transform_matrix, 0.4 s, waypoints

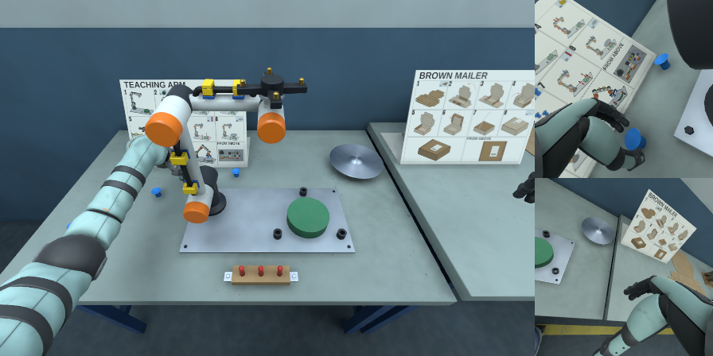R 337 -348 327, -28 19 -94, 78 -53 -34, 81, tips 13 -10 103, 18 89 104, 3 90 105. L 698 267 23, 0 1 -100, -94 34 0, 40, tips 13 -13 104, 18 -65 105, 3 -66 105. Base. Head 0 36. Camera 172 0 555, 69 0 -72, 0 -100 0
right matrix: 0.567 0.775 -0.280 0.337 0.824 -0.534 0.189 -0.348 -0.003 -0.338 -0.941 0.327; gripper: 0.081; thumb: 0.013 -0.010 0.103; index: 0.018 0.089 0.104; middle: 0.003 0.090 0.105
left matrix: -0.345 -0.939 0.003 0.698 -0.939 0.345 0.006 0.267 -0.006 -0.001 -1.000 0.023; gripper: 0.040; thumb: 0.013 -0.013 0.104; index: 0.018 -0.065 0.105; middle: 0.003 -0.066 0.105
base: 0.000 0.000 0.000
head: 0.001 0.628

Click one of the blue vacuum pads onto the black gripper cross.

right matrix: 0.566 0.775 -0.280 0.337 0.824 -0.534 0.189 -0.348 -0.003 -0.338 -0.941 0.327
left matrix: -0.345 -0.938 0.004 0.699 -0.938 0.345 0.007 0.267 -0.008 -0.002 -1.000 0.005; gripper: 0.027; thumb: 0.013 -0.018 0.104; index: 0.018 -0.060 0.105; middle: 0.003 -0.060 0.105
